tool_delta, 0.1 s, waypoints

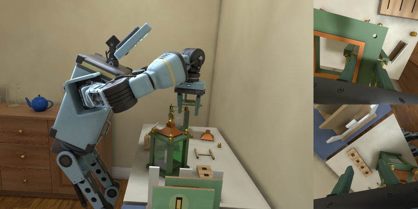R 136 233 873, 0 100 0, -92 1 38, 56. L 199 362 1621, 0 100 0, -100 0 3, 39. Base. Camera 622, 1 24 97, 100 -5 0

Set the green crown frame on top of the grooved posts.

R501500500500500500500 L446488508501500501490 B500500500
